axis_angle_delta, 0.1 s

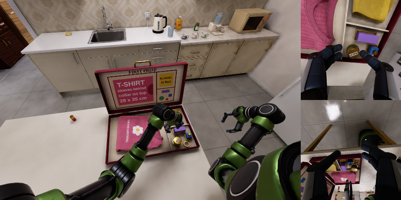R 427 -522 157, -2 26 -97, -100 -7 0, 50, tips 0 -34 146, 12 33 147, -12 34 147. L 452 -190 133, 1 -9 -100, 16 -98 9, 42, tips 0 30 145, 12 -29 147, -12 -29 147. Base. Head -6 49. Camera 111 -11 819, 65 -6 -75, -10 -100 0

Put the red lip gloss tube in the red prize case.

right position: 0.0 0.0 0.0; gripper: 5.0; thumb: 0.0 0.1 0.0; index: 0.0 0.0 0.0; middle: 0.0 0.0 0.0
left position: 1.3 6.8 0.3; rotation: 0.11 0.09 0.99 5.8; gripper: 4.2; thumb: 0.0 0.0 0.0; index: 0.0 0.0 0.0; middle: 0.0 0.1 0.0
